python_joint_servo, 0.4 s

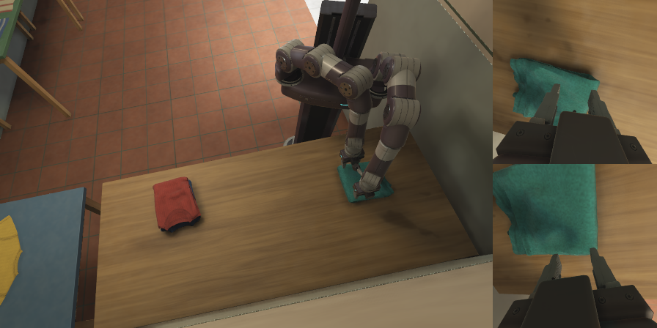R joints -52 63 8 95 51 10 -22, 299 168 895, -4 18 -98, 41 -89 -18, 52. L joints 2 52 30 81 -22 23 44, 444 233 898, -8 14 -99, 42 -89 -16, 52. Torso joints 858. Base. Camera 940 -102 2073, -41 -17 -90, -24 97 -7
right.servo_j([-0.910, 1.105, 0.139, 1.663, 0.884, 0.179, -0.386])
right.gripper.move(0.052)
left.servo_j([0.030, 0.903, 0.520, 1.421, -0.382, 0.395, 0.770])
left.gripper.move(0.052)
torso.move(0.858)
base.move(0.000, 0.000, 0.000)

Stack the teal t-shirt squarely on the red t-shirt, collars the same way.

right.servo_j([-0.864, 1.090, 0.174, 1.680, 0.872, 0.148, -0.426])
left.servo_j([-0.025, 0.937, 0.508, 1.382, -0.341, 0.391, 0.786])
